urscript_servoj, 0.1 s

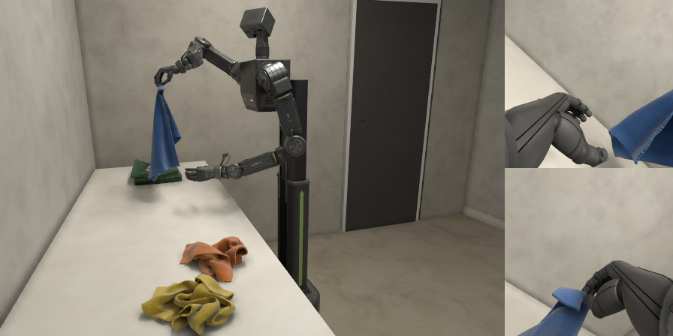R joints 130 34 -115 125 54 -81 105, 524 -103 1360, 41 -7 -91, 90 -15 42, 0, tips 11 40 100, 17 52 106, 5 53 106, -11 45 103, -23 47 92. L joints -21 9 -16 94 -19 17 108, 419 66 984, 50 -87 -6, -87 -50 -1, 53, tips 13 -6 104, 18 -72 105, 3 -72 105, -11 -73 103, -23 -75 92. Torso joints 933. Base. Camera 617 1641 1372, -29 -93 -24, -95 30 -2
servoj([2.2736, 0.5928, -2.0107, 2.1862, 0.9461, -1.4108, 1.8400]) # right
rq_move(255) # right
set_thumb([0.011, 0.040, 0.100]) # right
set_index([0.017, 0.052, 0.106]) # right
set_middle([0.005, 0.053, 0.106]) # right
set_ring([-0.011, 0.045, 0.103]) # right
set_little([-0.023, 0.047, 0.092]) # right
servoj([-0.3603, 0.1515, -0.2746, 1.6465, -0.3357, 0.2927, 1.8852]) # left
rq_move(87) # left
set_thumb([0.013, -0.006, 0.104]) # left
set_index([0.018, -0.072, 0.105]) # left
set_middle([0.003, -0.072, 0.105]) # left
set_ring([-0.011, -0.073, 0.103]) # left
set_little([-0.023, -0.075, 0.092]) # left
set_torso([0.933])
set_base([0.000, 0.000, 0.0000])

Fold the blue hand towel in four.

servoj([2.2998, 0.5669, -2.0345, 2.1785, 0.9667, -1.4136, 1.8683]) # right
set_thumb([0.018, 0.067, 0.082]) # right
set_index([0.016, 0.028, 0.095]) # right
set_middle([0.004, 0.040, 0.099]) # right
servoj([-0.3602, 0.0999, -0.2559, 1.6107, -0.3344, 0.3240, 1.8640]) # left
rq_move(88) # left
set_middle([0.003, -0.073, 0.105]) # left
set_ring([-0.011, -0.074, 0.102]) # left
set_little([-0.023, -0.074, 0.092]) # left
set_base([0.000, 0.000, -0.0001])
